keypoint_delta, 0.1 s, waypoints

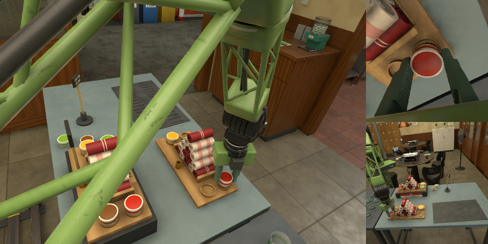R 182 558 464, 0 100 0, 99 0 11, 43. Base. Camera 595, 6 60 80, 100 -9 0

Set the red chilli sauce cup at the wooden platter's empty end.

R499508499506499502497499501 B499500500
